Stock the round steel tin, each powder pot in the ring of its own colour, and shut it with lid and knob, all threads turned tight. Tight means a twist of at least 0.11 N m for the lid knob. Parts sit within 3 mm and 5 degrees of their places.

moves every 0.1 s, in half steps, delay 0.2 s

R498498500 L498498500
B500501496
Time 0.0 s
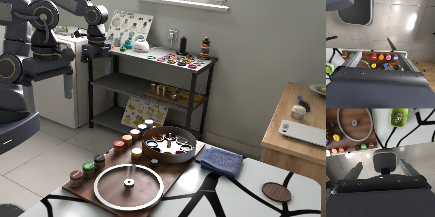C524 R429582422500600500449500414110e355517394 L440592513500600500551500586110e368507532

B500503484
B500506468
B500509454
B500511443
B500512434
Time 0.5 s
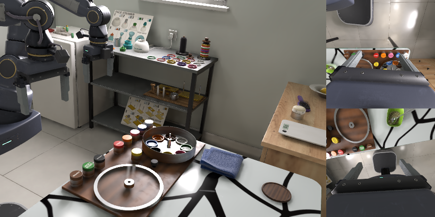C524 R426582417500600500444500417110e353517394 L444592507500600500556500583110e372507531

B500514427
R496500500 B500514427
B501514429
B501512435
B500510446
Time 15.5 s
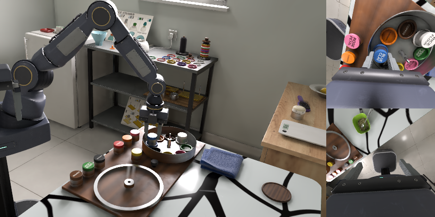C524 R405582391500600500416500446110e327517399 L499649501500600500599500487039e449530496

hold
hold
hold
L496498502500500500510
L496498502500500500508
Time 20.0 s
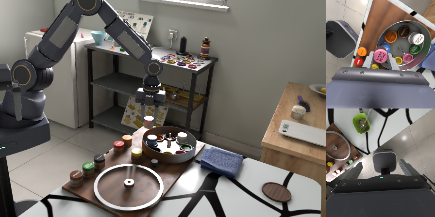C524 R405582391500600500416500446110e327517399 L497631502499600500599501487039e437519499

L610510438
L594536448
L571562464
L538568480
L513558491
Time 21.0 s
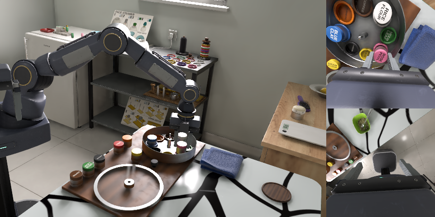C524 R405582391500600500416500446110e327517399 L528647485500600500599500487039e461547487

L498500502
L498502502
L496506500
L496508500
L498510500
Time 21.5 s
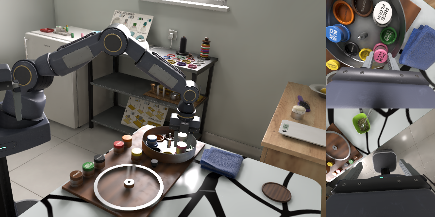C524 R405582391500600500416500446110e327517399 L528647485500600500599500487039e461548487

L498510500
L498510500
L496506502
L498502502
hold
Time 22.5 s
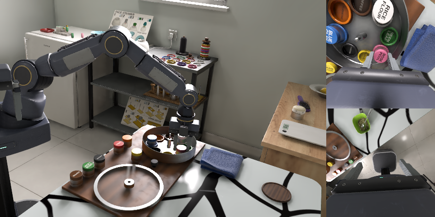C524 R405582391500600500416500446110e327517399 L528651485500600500599500487039e462549487

L496492500
L494468501
L485442504
L450434514
L409444524
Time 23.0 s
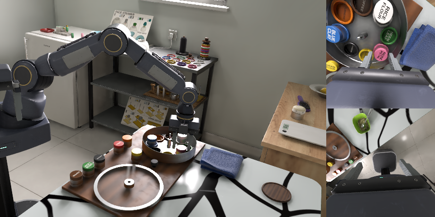C524 R405582391500600500416500446110e327517399 L528647485501600500599499487047e461548487

L382464529e429410518
L374482532
L370496531
L370502531
L376514532
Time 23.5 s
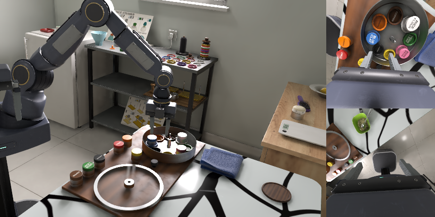C524 R405582391500600500416500446110e327517399 L505637491501600500599499487047e446527492

L386526527
L415536520
L452538513500500502500
L479526506
hold
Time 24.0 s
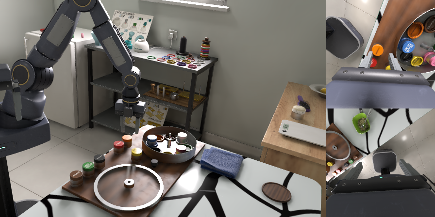C524 R405582391500600500416500446110e327517399 L476642498501600500599499487047e434517498

hold
hold
L498514502
L496528502
L496530500
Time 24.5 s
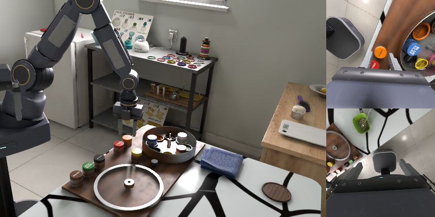C524 R405582391500600500416500446110e327517399 L473646499500600500599500487047e435518498

L498522500
L498512500
hold
hold
hold
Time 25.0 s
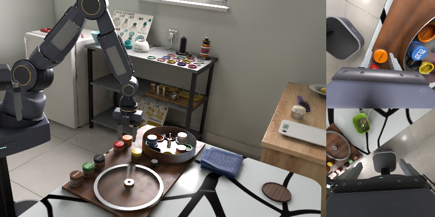C524 R405582391500600500416500446110e327517399 L473652499500600500599500487047e440522497

L498498502500500500489
hold
hold
hold
L498492500
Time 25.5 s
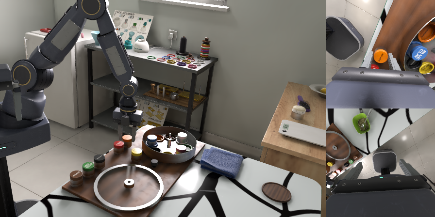C524 R405582391500600500416500446110e327517399 L473652499500600500599500487039e440522497

L500468500
L504440502500500500495
L530422516
L561420529
L592446543
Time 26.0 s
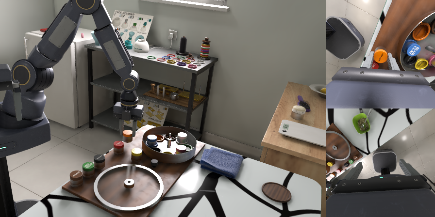C524 R405582391500600500416500446110e327517399 L474644499500600500599500487039e436519498

L607480549
L605518548
L594542543
L559554527e561560495
L527552513
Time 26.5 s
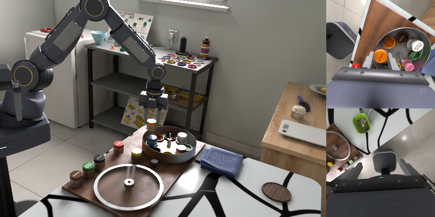C524 R405582391500600500416500446110e327517399 L497637509499600500599501487039e442523500

L506530505
hold
hold
hold
L498500500
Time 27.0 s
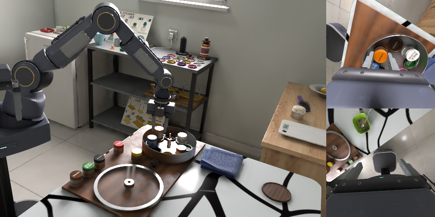C524 R405582391500600500416500446110e327517399 L505647513500600500599500487039e451533499

L498504502
L498506502
L496508502
L496510500
L496510500
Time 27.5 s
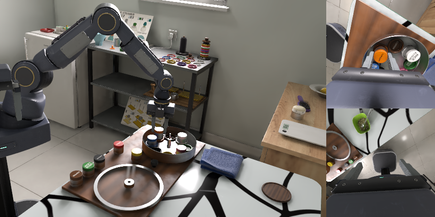C524 R405582391500600500416500446110e327517399 L505648513500600500599500487039e451533500

L498510500
L498508502
hold
hold
L498498500
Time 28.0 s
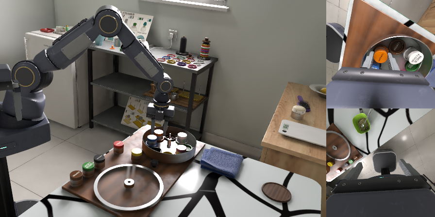C524 R405582391500600500416500446110e327517399 L505651513500600500599500487039e453535500

hold
L498498500500500498510
L498498502500500498508
hold
hold
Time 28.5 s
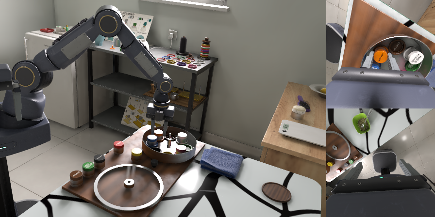C524 R405582391500600500416500446110e327517399 L505651513500600500599500487039e453535500

L498494500
L494468495500502500500
L490442485500504500500
L473438455500512500500
L455452418500522500500
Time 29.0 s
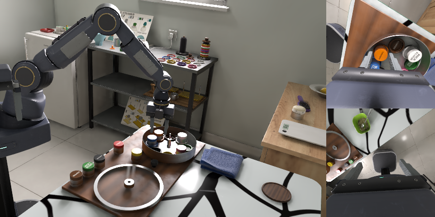C524 R405582391500600500416500446110e327517399 L505647512500600500599500486047e452534500

L442472393500528500500
L437490386500530500500
L439504386500530500500
L442512393500528500500
L460526429500520502500
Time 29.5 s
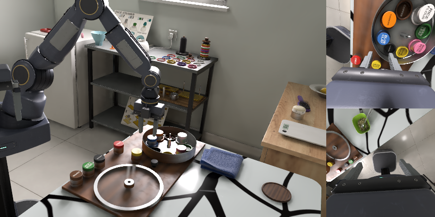C524 R405582391500600500416500446110e327517399 L492639489501600500594499465047e440522494

L476538463500510502500
L491530489498504500500
hold
L498498502
hold
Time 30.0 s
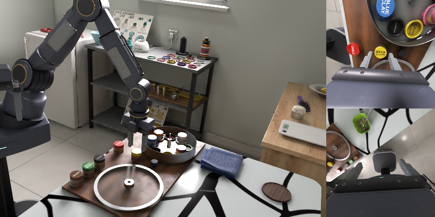C524 R405582391500600500416500446110e327517399 L485646475500600500589500453047e441523488

L498500500
L498514500
L498528500
L498528502
L498522502
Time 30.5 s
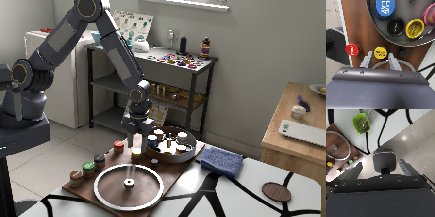C524 R405582391500600500416500446110e327517399 L485647475500600500589499454047e442524488

L496510500
hold
L498498500
hold
L498498502500500500489
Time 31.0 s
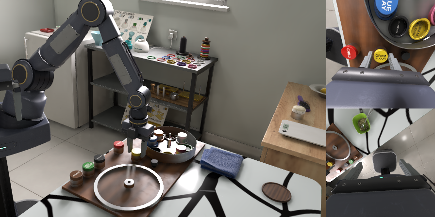C524 R405582391500600500416500446110e327517399 L485652475500600500589500454047e445527487

hold
hold
L498498500
L498494500
L500472500500500500495
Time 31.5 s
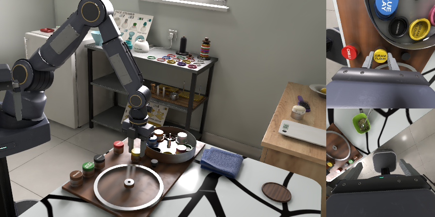C524 R405582391500600500416500446110e327517399 L485652475500600500589500454039e445527487

L506448503
L527430507e473474507
L553428512e487488505
L583450516
L602480522
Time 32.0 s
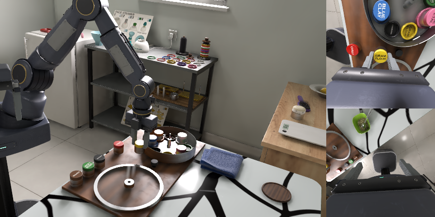C524 R405582391500600500416500446110e327517399 L489641476500600500589500454039e441522488

L602514522
L587536518
L553546512
L522540504
L504524500
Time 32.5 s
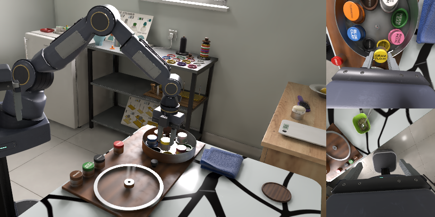C524 R405582391500600500416500446110e327517399 L513642481499600500589501454039e451533488

hold
hold
hold
L498498502
L498500502
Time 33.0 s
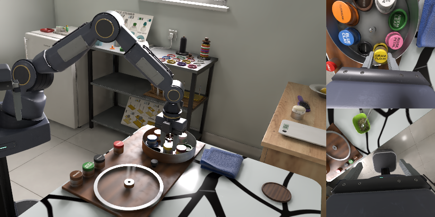C524 R405582391500600500416500446110e327517399 L515647481500600500589500454039e455537487

L498504502
L498506500
L498508500
L498508500
L498510502
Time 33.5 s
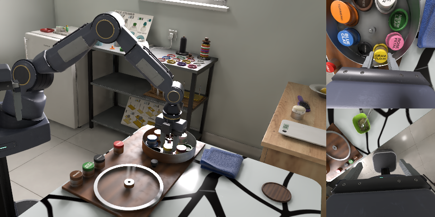C524 R405582391500600500416500446110e327517399 L515648481500600500589500454039e455538487

L498510502
L498506500
L498502500
hold
hold
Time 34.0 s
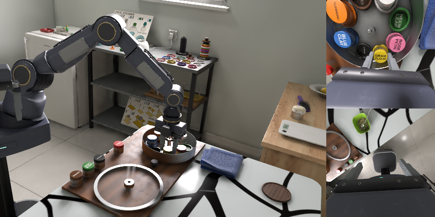C524 R405582391500600500416500446110e327517399 L515651481500600500589500454039e456540487

L498498502500500500510
L498498502500500500508
hold
hold
hold
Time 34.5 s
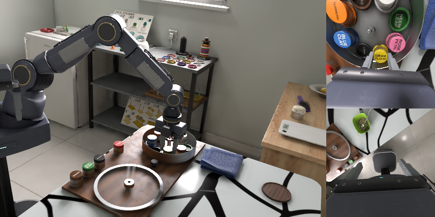C524 R405582391500600500416500446110e327517399 L515651481500600500589500454039e457540487

hold
L496492500
L494470497
L484446496500496500500
L453440487500488500500
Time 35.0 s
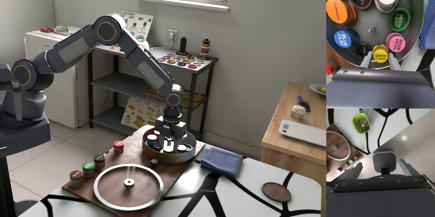C524 R405582391500600500416500446110e327517399 L515650481500600500589500454047e456540487

L420448475500482500500
L393468464500476500500
L382488460502472500500
L380498460500470500500
L380500460500472500500
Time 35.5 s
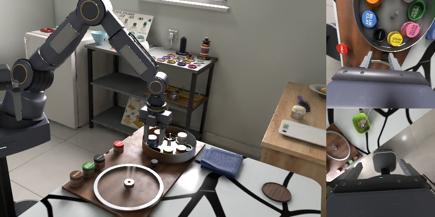C524 R405582391500600500416500446110e327517399 L497639475500600500595500467047e444526487

L378500460500472500500
L378500460500470502500
L382504460500470502500e454476481
L395514466500474500500
L428528478500484500500
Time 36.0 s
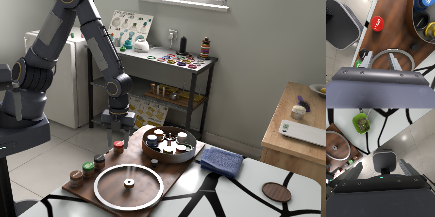C524 R405582391500600500416500446110e327517399 L465639464500600500600500494047e430515486

L463536490500492502500
L486528496
hold
hold
hold
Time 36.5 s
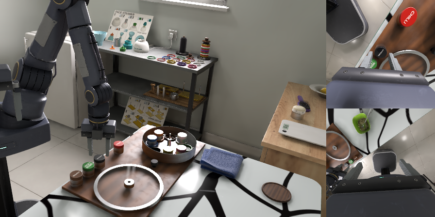C524 R405582391500600500416500446110e327517399 L453646460500600500600500504047e428515478

L498514500
L498528502
L500530502
L500522502
L498510502
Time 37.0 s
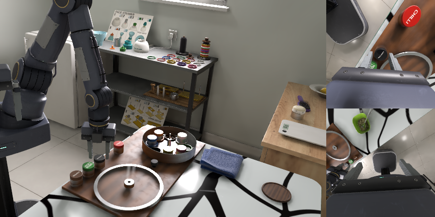C524 R405582391500600500416500446110e327517399 L453649460500600500600500504047e430517476

hold
hold
hold
L498498500500500500489
hold
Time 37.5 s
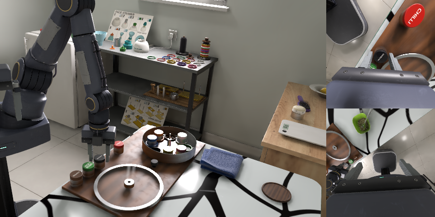C524 R405582391500600500416500446110e327517399 L453652460500600500600500504047e433519474

hold
hold
hold
hold
L498484502
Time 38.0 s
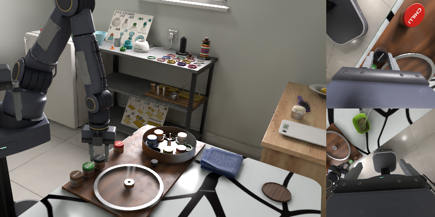C524 R405582391500600500416500446110e327517399 L453652460500600500600500504039e433519474

L498456502500500500495
L509430507
L530412518
L561424533
L587462548
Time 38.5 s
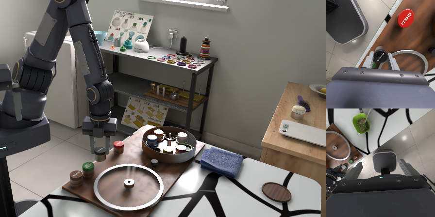C524 R405582391500600500416500446110e327517399 L454642461500600500600500504039e427514480

L606490558
L612500561
L612498563500500498500
L610498563
L604510560e562546489
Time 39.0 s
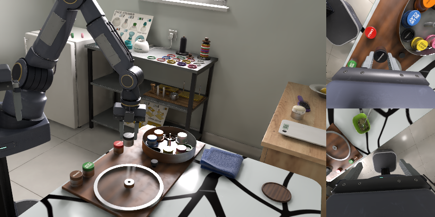C524 R405582391500600500416500446110e327517399 L480635475499600500600501504039e430515488

L589536550
L559552533
L530556518
L506540505
L498518500
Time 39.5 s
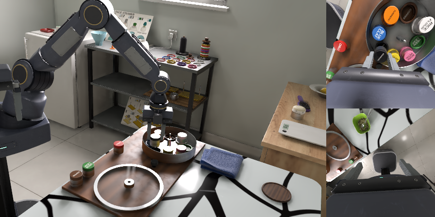C524 R405582391500600500416500446110e327517399 L502643487499600500600501504039e446527486

hold
hold
hold
L496498502
L496502502
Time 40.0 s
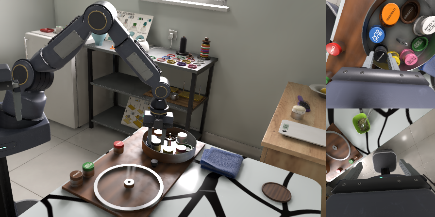C524 R405582391500600500416500446110e327517399 L503647487500600500600500504039e449531486

L498504502
L498508500
L498508500
L498510500
L498510500
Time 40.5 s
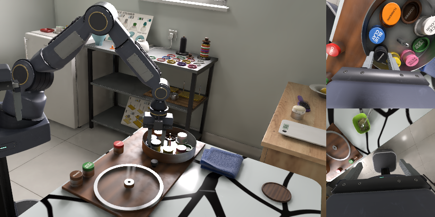C524 R405582391500600500416500446110e327517399 L503648487500600500600500504039e450531486

L498510500
hold
hold
hold
hold
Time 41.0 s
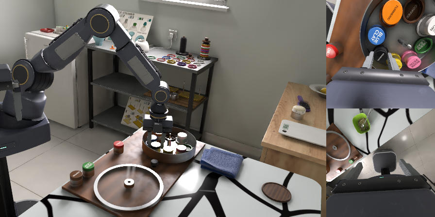C524 R405582391500600500416500446110e327517399 L503651487500600500600500504039e451533485

hold
hold
hold
hold
L498498500500500500510
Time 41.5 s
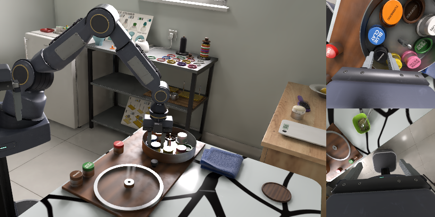C524 R405582391500600500416500446110e327517399 L503651487500600500600500504039e451533485

L498498500500500500508
hold
hold
hold
hold
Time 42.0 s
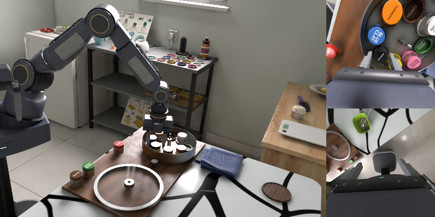C524 R405582391500600500416500446110e327517399 L503651487500600500600500504049e451533485

L496486502
L494458499
L481434490500506498500
L452424466500520498500
L418432444500532500500
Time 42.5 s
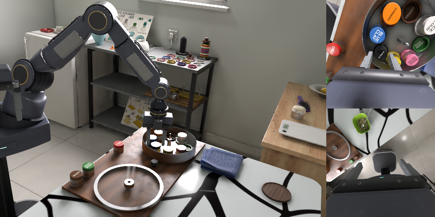C524 R405582391500600500416500446110e327517399 L502648487500600500600500504047e449531486

L399456432500538500500
L390478425500542502500
L386492421500546502500
L386498421500544500500
L388504421500544500500
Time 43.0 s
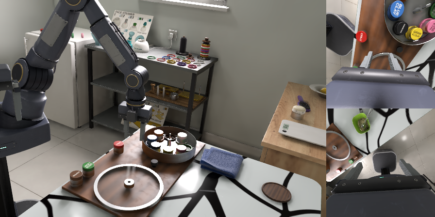C524 R405582391500600500416500446110e327517399 L479634471500600500596500472047e432516488

L388514423500544500500
L397530430500540500500
L412544440500534502500
L444552461500522502500
L474544483
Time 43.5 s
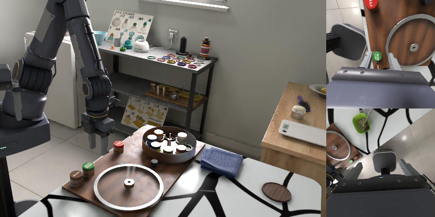C524 R405582391500600500416500446110e327517399 L451638451501600500578500438047e425512485

L490524497498502500500
hold
hold
L498498500500500500500
L498504500
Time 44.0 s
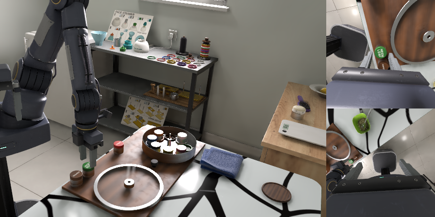C524 R405582391500600500416500446110e327517399 L446646448500600500574500432047e428516475

L498518500
L500528502
L500526502
L498518502
L498508500
